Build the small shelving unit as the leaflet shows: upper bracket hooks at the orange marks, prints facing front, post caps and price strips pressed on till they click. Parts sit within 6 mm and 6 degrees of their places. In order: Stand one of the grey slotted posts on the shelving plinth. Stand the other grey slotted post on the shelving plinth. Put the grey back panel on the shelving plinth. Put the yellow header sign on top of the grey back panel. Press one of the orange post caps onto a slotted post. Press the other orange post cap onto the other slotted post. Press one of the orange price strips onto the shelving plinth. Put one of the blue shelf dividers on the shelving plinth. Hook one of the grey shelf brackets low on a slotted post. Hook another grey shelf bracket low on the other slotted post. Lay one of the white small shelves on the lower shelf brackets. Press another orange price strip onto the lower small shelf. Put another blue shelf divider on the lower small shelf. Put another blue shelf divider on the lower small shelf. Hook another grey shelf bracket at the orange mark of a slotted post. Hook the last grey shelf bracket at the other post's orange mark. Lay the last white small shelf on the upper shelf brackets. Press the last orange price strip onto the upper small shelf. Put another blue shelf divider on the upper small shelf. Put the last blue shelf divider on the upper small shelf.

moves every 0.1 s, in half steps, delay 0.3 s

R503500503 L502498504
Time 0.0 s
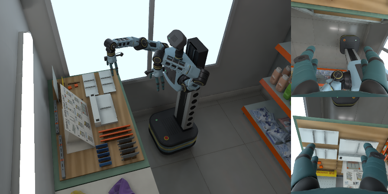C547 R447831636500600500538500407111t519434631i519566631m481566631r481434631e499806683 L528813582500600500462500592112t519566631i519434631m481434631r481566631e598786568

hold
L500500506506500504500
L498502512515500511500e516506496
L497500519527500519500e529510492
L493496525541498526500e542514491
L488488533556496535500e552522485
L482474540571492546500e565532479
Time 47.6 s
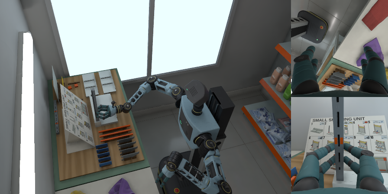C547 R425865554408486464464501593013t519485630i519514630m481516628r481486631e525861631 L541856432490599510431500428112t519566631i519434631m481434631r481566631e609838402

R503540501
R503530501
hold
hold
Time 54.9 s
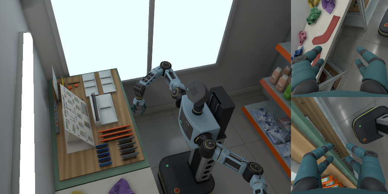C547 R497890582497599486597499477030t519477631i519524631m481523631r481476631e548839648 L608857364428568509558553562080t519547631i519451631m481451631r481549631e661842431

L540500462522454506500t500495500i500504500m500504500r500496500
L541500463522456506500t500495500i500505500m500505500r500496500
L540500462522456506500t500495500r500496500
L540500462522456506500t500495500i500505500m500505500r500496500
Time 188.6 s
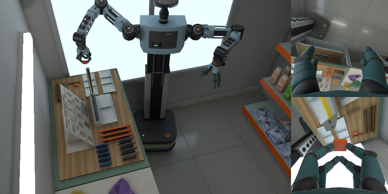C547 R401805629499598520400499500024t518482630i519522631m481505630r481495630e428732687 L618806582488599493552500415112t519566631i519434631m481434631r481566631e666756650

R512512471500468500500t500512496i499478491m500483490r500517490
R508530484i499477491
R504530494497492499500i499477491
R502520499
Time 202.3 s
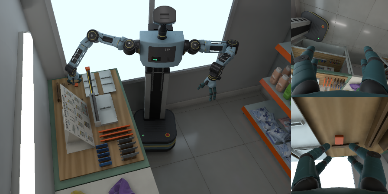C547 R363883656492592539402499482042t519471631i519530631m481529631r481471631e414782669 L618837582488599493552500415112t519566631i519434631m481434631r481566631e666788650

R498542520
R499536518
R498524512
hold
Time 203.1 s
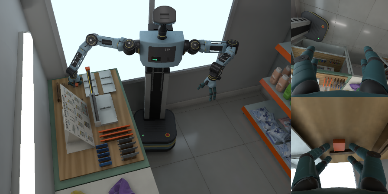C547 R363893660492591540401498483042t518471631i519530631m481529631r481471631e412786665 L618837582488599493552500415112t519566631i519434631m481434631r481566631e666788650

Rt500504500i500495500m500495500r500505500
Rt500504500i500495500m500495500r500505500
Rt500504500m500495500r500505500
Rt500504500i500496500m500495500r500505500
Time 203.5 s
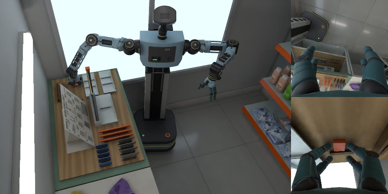C547 R363893661492591540401498483036t518474631i519526631m481525631r481475631e412786665 L618838582488599493552500415112t519566631i519434631m481434631r481566631e666788650

Rt500504500i500496500m500495500r500505500
Rt500504500i500496500m500495500r500505500
Rt500502500i500499500m500495500r500505500
Rt500499500i500501500m500495500r500505500
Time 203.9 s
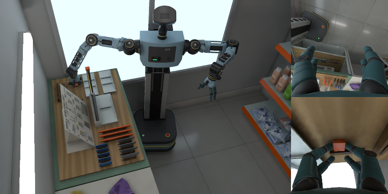C547 R363893661492591540401498483027t518477631i519521631m481520631r481480631e412786665 L618838582488599493552500415112t519566631i519434631m481434631r481566631e666788650

Rm500495500r500505500
Rm500495500r500505500
Rm500495500r500505500
Rm500495500r500505500
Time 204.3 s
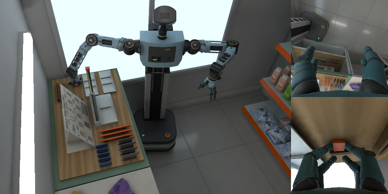C547 R363893661492591540401498483025t518479631i519520631m481514631r481486631e412786665 L618838582488599493552500415112t519566631i519434631m481434631r481566631e666788650

Rm500495500r500505500
Ri500499500m500499500r500501500
Rt500512496i500482493m500484491r500516491
Rt500523491i500466483m500469479r500530479
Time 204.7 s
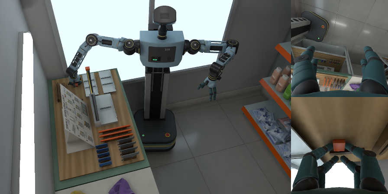C547 R363893661492591540401498483026t518478631i519521631m481509631r481491631e412786665 L618838582488599493552500415112t519566631i519434631m481434631r481566631e666788650

Rt500530485i500458473m500462468r500538468
Rt500523490i500466481m500468477r500531478
Rt500516493i500474487m500476484r500524485 L501500502
R501496502t500511496i500480492m500482490r500517490
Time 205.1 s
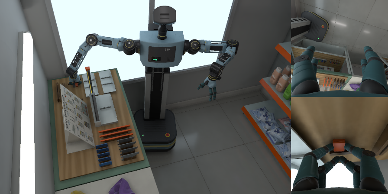C547 R363893661492591540401498483020t518481630i519518630m481505630r481495630e412786665 L618837582488599493552500415112t519566631i519434631m481434631r481566631e666788650

R501482502
R501468502m500482490
R501458502
R501458502
R501470502t500515495i500475489m500478487r500522487
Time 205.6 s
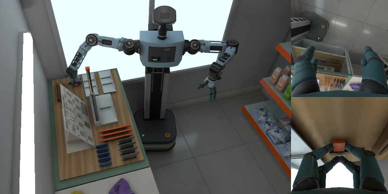C547 R363892661492591540401498483021t518481630i519518630m481505630r481495630e412786665 L618837582488599493552500415112t519566631i519434631m481434631r481566631e666788650

Rt501518493i500471486m500474483r500526484
Rt501513496i500479491m500481489r500519490
Rt500512496i500480492m500482490r500518490
hold
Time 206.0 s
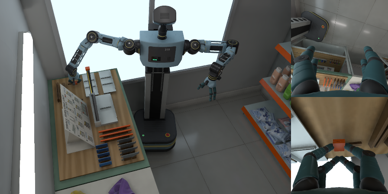C547 R363886661491591540401498483021t518481630i519518630m481505630r481495630e413783669 L618838582488599493552500415112t519566631i519434631m481434631r481566631e666788650

hold
R506480484500492500500
R510458466500482500500
R513432443500468500500e513472527
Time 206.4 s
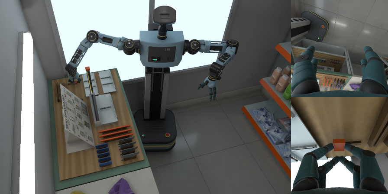C547 R362886661492591540401498483021t518480630i519518631m481505630r481494630e414782669 L618837582488599493552500415112t519566631i519434631m481434631r481566631e666788650

R517414426500460500500t500516495i500476489m500478487r500522487
R518400414500454500500t500518493i500471486m500474483r500526483
R521394409500452500500t500521491i500468482m500471479r500529479
R519392405502450499500t500524489i500464479m500468476r500532476
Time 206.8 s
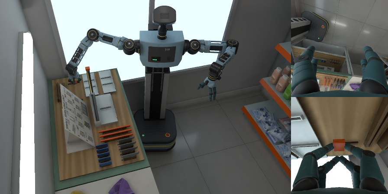C547 R363880656488591539403498475021t518480630i519518631m481505630r481494630e415779671 L618837582488599493552500415112t519566631i519434631m481434631r481566631e666788650

R519392405502450499500t500526487i500461475m500465471r500535472
R519392405502448499500t501527486i500459473m500464469r500536470
R519394405500448500500
R520398407500450500500m500464470
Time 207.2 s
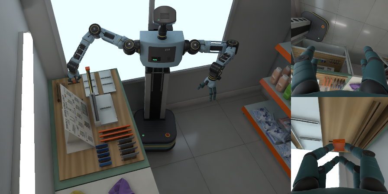C547 R366864641479591534413498451020t518481630i519518630m481505630r481495630e417774675 L618838582488599493552500415112t519566631i519434631m481434631r481566631e666788650

R520400407500450500500e496500491
R520406407500450500500e491508484
R519410405500448500500
R519414405500448500500
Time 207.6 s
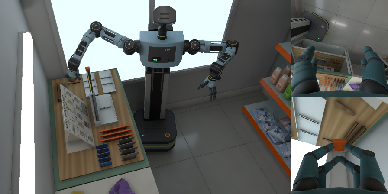C547 R369847625470591527431498428020t519482629i519518631m481504630r481495630e418771675 L618838582488599493552500415112t519566631i519434631m481434631r481566631e666788650

R519418405500448500500
R519422405500450500500
R520426407500450500500
R520430407500450500500
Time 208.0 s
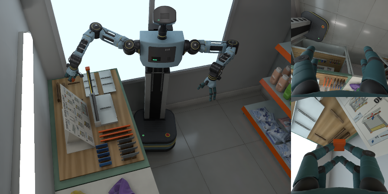C547 R372832610463591518454499411020t519482629i519518631m481504630r481495630e417772672 L618838582488599493552500415112t519566631i519434631m481434631r481566631e666788650

R520430407500448500500
R519432405500448500500
R520432407500448500500t499526487i501459472
R518434408500450500500
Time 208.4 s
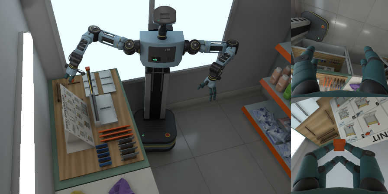C547 R375819594460591507480499402020t519482629i519518631m481504630r481495630e414774665 L618838582488599493552500415112t519566631i519434631m481434631r481566631e666788650

R517438415498452501500
R514450429498460501500
R512462445498470501500
R508476466501480502500
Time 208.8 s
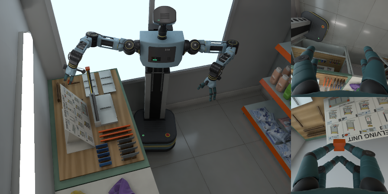C547 R378808578460591496509500400020t519482629i519518631m481504630r481495630e411779653 L618838582488599493552500415112t519566631i519434631m481434631r481566631e666788650

R506486484501490502500
hold
R503498501t500521491i501465479m500469477r500531477
Rt500515495i501473486m500477485r500524485
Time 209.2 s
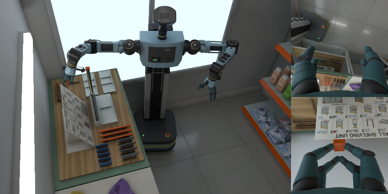C547 R380801568462592488528499404020t518482629i519518631m481504630r481495630e411786642 L618838582488599493552500415112t519566631i519434631m481434631r481566631e666788651

Rt500510497i501479491m500483490r500517490
Rt500511497i501479491 B501503500
Ri501479491m500482490r500518490 B506513500
Ri501479491 B511527499
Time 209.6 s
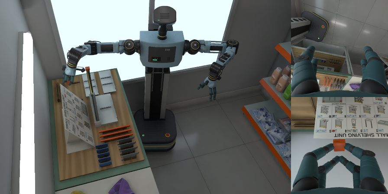C547 R380801567461591488530500404020t518481630i519518631m481505630r481495630e411787640 L618838582488599493552500415112t519566631i519434631m481434631r481566631e666788651

Ri501480491 B516539499
Ri501480491 B520548499
Ri502480491 B522553499
Ri502480491 B522552499
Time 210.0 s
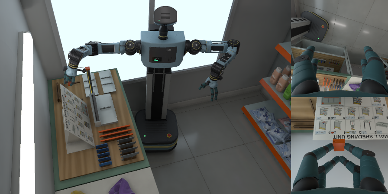C547 R384802566462592488529499404021t518480630i519518630m481505630r481495630e417787638 L622837580489599493552499415112t519566631i519434631m481434631r481566631e672788648

Ri502480491 B520547499
Ri502480491 B516539499
Ri502480491 B511527499
Rt500513496i502480491 B506513500
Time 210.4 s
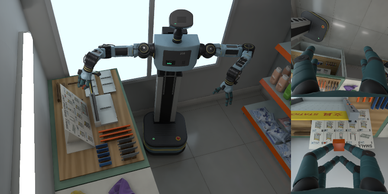C547 R412800555461591488529500404021t518480630i519518630m481505630r481495630e444787628 L650838569488599493552500415112t519566631i519434631m481434631r481566631e699788637

Ri502480492
Ri502480492
Ri502480492
Ri502480491
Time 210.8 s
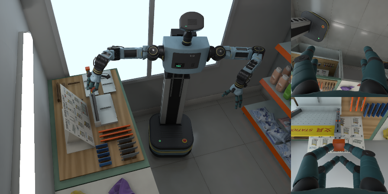C547 R422800552460591488529500404021t518480630i519518630m481505630r481495630e452787626 L660838566488599493552500414112t519566631i519434631m481434631r481566631e707788634

Ri502480491
Ri502480491
Ri502480491
Ri502480491
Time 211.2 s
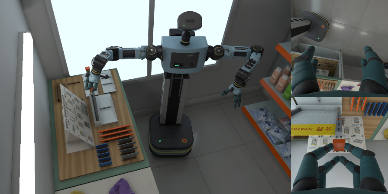C547 R419801552461591488529500404021t518480630i519518630m481505630r481495630e452787625 L658837566488599493552500414112t519566631i519434631m481434631r481566631e706788634

Ri502480491
Ri502480491
Ri502480491
Ri502480491
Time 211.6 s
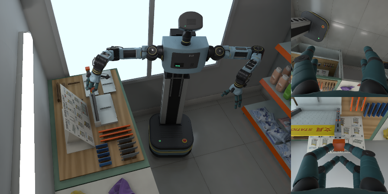C547 R420801552461591488529500404021t518480630i519518630m481505630r481495630e452787625 L659838566488599493552500414112t519566631i519434631m481434631r481566631e706788634

Ri502480491
R500502504i502480492
R499516507i502480492
R499528507498500501500i502480492
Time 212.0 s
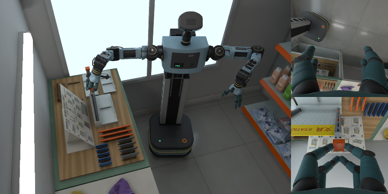C547 R420801552461591488529500404021t518480630i519518630m481505630r481495630e452787625 L659838566488599493552500414112t519566631i519434631m481434631r481566631e706788634

R500532504i502480491
R500528504t500515495i502477490m500479488r500521488
R502520504t500518493i502472486m500475484r500525484
Rt500515494i502476489m500479487r500521487
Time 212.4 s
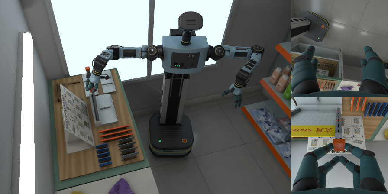C547 R420803553461591488529500404021t518480630i519518631m481505630r481495630e451786628 L658838566488599493552500414112t519566631i519434631m481434631r481566631e706788634

Rt500512496i502480491m500482490r500518490
Ri502480491
Ri502480491
Ri502480491
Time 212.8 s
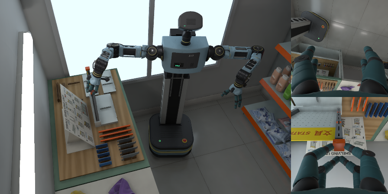C547 R420807553461591487529499404021t518481630i519518630m481505630r481495630e451784631 L658838566488599493552500414112t519566631i519434631m481434631r481566631e706788634

Ri502480491
Ri502480491
R502496504i502480491
Ri502480491
Ri502480491
Ri502480491
Ri502480491
Ri502480491
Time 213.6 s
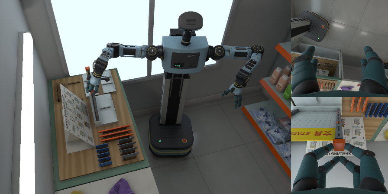C547 R420807553461591487529499404021t518480630i519518630m481505630r481495630e451784631 L658838566488599493552500414112t519566631i519434631m481434631r481566631e706788634

Ri502480491
R501504502i502480491
R499510503500502500500i502480491
R499510503i502480491
Ri502480491
R502502504500502500500i502480491
Ri502480492
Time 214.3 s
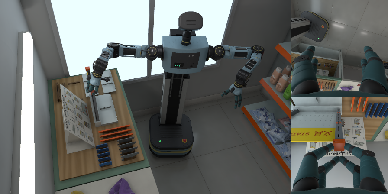C547 R420808553461591487529499404021t518480630i519518630m481505630r481495630e451783631 L658838566488599493552500414112t519566631i519434631m481434631r481566631e706788634

Ri502480492
Ri502480491
R501500502i502480491
R501504502i502480491
R501508502i502480491
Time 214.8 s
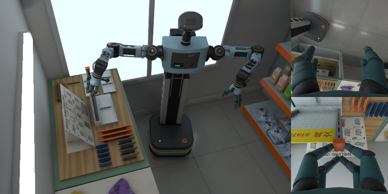C547 R420808553461591488528499404021t518480630i519518631m481505630r481495630e451783631 L658838566488599493552500414112t519566631i519434631m481434631r481566631e706788634

R501510502i502480491
R501510502i502480491
Ri502480492
R502504504i502480492
Ri502480492
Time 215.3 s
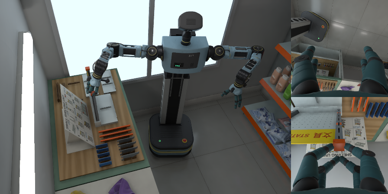C547 R420810553461591488528499404021t518480630i519518631m481505630r481495630e451783632 L658838566488599493552500414112t519566631i519434631m481434631r481566631e706788634

Rt500513495i502479491m500481489
Rt500516494i502475488m500477486r500523486
Rt500520492i502469484m500472481r500527482
R501506502t500523489i502465479m500468476r500532477
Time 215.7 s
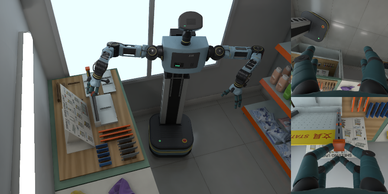C547 R420810553461591488528499404021t518480630i519518631m481505630r481495630e451783632 L659838566488599493552500414112t519566631i519434631m481434631r481566631e706788634

R501510502t500526487i502461475m500465472r500535472
R501516502t500527486i502459473m500464470r500536470
R498522501i502459473
R498522501i502459473
Ri501459473
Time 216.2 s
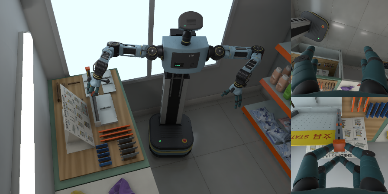C547 R420811553461591488528499404020t518482630i519518630m481505630r481495630e451783632 L659838566488599493552500414112t519566631i519434631m481434631r481566631e706788634

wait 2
R495508498
R495500498t501520491i500468482m500471479r500529479
R493498499t500507498i500488496m500489495r500511495
R496500500t500499500i500501500m500501500r500499500
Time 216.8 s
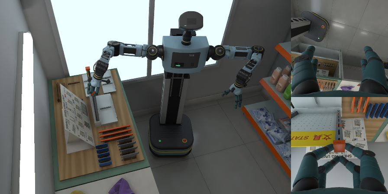C547 R421811553461591487528498404019t518482629i519518630m481505630r481495630e451782633 L659838566488599493552500414112t519566631i519434631m481434631r481566631e706788634

Rt500497500i500503500m500503500r500497500
Rt500496500i500505500m500505500r500495500
Rt500486501i500513500m500521500r500479500
Rt500486501m500521501r500479501
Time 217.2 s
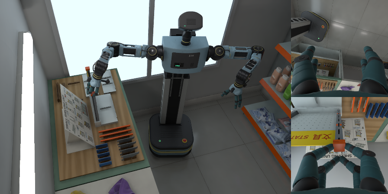C547 R420811553461591488528499404022t518480630i519519631m481506630r481494630e451783632 L659838566488599493552500414112t519566631i519434631m481434631r481566631e706788634

Rt501493501i500506500
Rt501502500
Rm500504500r500496500
R502494504t500503500
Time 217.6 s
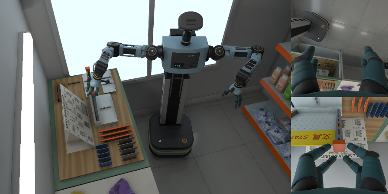C547 R420811553461591488528499404043t518469630i519529631m481521631r481479631e451783632 L658838566488599493552500414112t519566631i519434631m481434631r481566631e706788634

R509478507
R518458508
R524448510
R524448510
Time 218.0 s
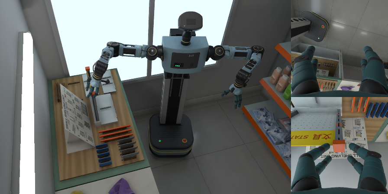C547 R420811553461591488528499404043t519470631i519530631m481529631r481471631e451783632 L658838566488599493552500414112t519566631i519434631m481434631r481566631e706788634

R516462508
hold
hold
hold
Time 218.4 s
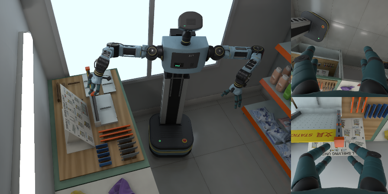C547 R423804554461591488528499404043t518471631i519530631m481529631r481471631e451783631 L658838566488599493552500414112t519566631i519434631m481434631r481566631e706788634

R501498502
hold
hold
R524506494501498497500
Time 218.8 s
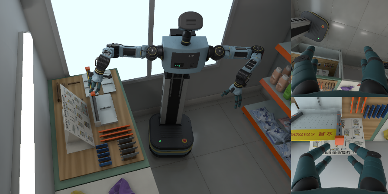C547 R424802554461591488528499404043t518471631i519530631m481529631r481471631e451784630 L658838566488599493552500414112t519566631i519434631m481434631r481566631e706788634

R549516488501496493500
R581530477502496490500
R602544470503494486500
R609564465504494483500
R606582464505494481500
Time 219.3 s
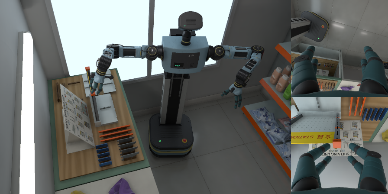C547 R428803553463592488529499404043t518471631i519530631m481529631r481471631e451785629 L658837566488599493552500414112t519566631i519434631m481434631r481566631e706788634

R592600466506496478500
R578614469506496478500
R561628475506498478500
R550636479506498478500t500505500i500495500m500494500r500506500
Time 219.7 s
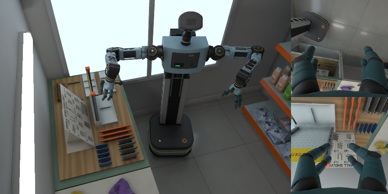C547 R445814547471595489531499405043t518471631i519530631m481529631r481471631e452789624 L659838566488599493552500414112t519566631i519434631m481434631r481566631e706788634

R535640485506500478500t500502500i500496500m500495499r500504499
R523644488505502481500t500512497i500481495m500480494r500519495
R508646492505504481500t500504500i500496500m500495500r500505500
R496646495506504482500t500503501i500497501m500497501r500503501
